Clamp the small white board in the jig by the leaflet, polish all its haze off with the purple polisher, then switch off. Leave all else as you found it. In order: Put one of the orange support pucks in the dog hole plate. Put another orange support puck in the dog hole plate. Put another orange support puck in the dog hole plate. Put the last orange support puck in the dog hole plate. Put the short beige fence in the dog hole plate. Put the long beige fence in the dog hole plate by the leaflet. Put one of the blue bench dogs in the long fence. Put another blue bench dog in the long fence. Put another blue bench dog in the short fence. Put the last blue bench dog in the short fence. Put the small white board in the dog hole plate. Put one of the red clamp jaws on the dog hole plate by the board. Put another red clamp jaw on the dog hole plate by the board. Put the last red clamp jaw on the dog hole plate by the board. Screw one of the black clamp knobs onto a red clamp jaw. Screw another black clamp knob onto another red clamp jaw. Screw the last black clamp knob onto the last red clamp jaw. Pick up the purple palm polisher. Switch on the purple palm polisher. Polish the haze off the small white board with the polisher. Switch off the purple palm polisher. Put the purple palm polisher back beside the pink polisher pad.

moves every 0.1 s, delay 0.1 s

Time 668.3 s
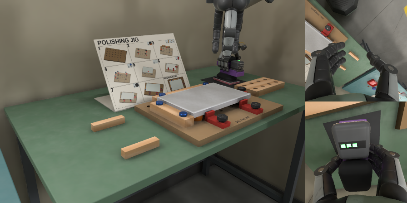C521 R607579584500600500414500449049t500463646i523533647m500530647r477531647e671469585 L545524398500600500478500402053t500537645i523465646m500465646r477465646e569443330

Rt500512500m500501500
Rt500505499i500494499m500495498r500494499
Rt500514496i500487498m500487496r500488498
Rt500524491i500481496m500477494r500480496
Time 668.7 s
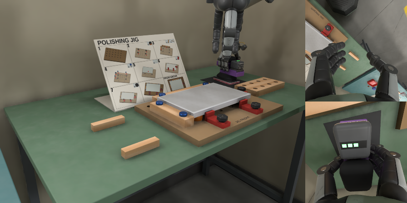C521 R607580584500600500414500449048t500466646i523533647m500532647r477532647e671469585 L546524399500600500478500402053t500537645i523465646m500465646r477465646e569443330

Rt500528489i500482496m500478494r500481495
Rt500530489i500482496m500478494r500481495
hold
hold
